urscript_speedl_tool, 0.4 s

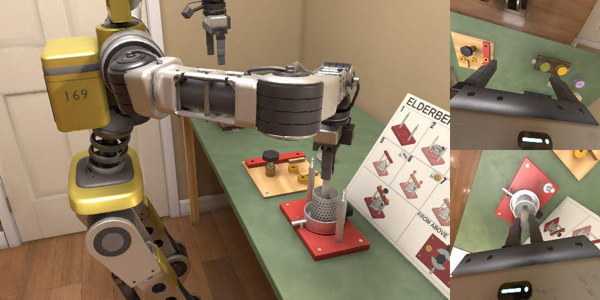R 210 464 775, 1 100 0, 43 0 90, 17. L -37 323 1229, 0 100 0, -28 0 96, 110. Base. Camera 1417, -1 46 89, 100 3 0

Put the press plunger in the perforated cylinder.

speedl(in_tool([0.000, 0.000, 0.079, 0.00, 0.00, 0.00]), a=5) # right
rq_move(255) # right
speedl(in_tool([0.000, 0.000, 0.000, 0.00, 0.00, 0.00]), a=5) # left
rq_move(0) # left
set_base([0.000, 0.000, 0.000])
